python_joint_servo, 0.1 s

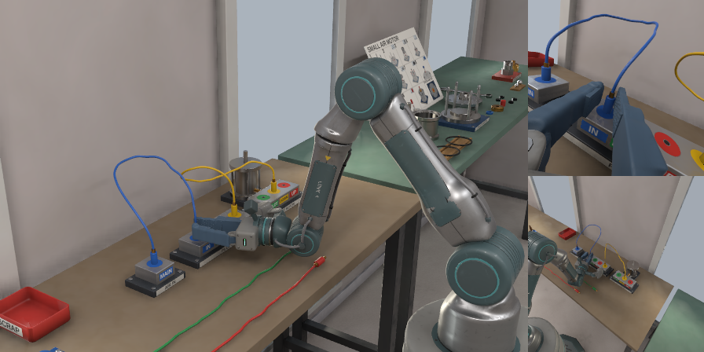R joints 18 34 131 161 76 4, 655 -118 925, 100 1 -2, 1 -100 0, 21. Torso joints 46. Camera 169 1268 1664, 21 -90 -39, -97 -23 0
arm.servo_j([0.307, 0.601, 2.292, 2.817, 1.319, 0.077])
arm.gripper.move(0.021)
torso.move(0.046)

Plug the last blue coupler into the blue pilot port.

arm.servo_j([0.313, 0.590, 2.307, 2.810, 1.322, 0.078])
arm.gripper.move(0.026)
